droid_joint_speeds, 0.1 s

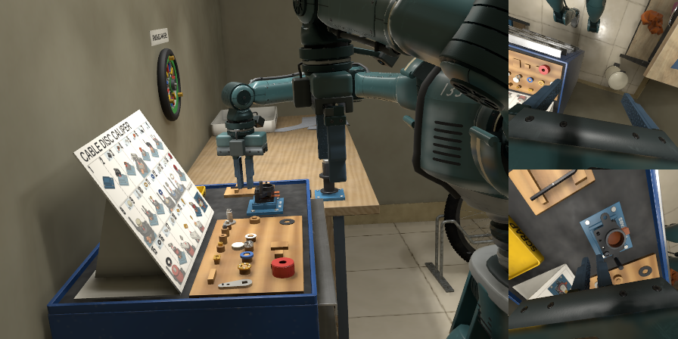R joints 88 68 -87 94 89 -91 -47, 461 -397 73, 0 0 -100, -96 29 0, 13. L joints 132 51 -98 120 -55 98 -110, 326 183 263, 0 0 -100, 0 100 0, 110. Torso joints 463. Base. Camera 419 953 466, 1 -97 -26, -100 1 -8

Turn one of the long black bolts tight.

[-0.06, -0.02, -0.02, 0.03, -0.03, 0.07, 0.05, 0.88, 0.00, 0.00, 0.00, 0.00, 0.00, 0.00, 0.00, 0.00, 0.000, 0.000, 0.000, 0.00]
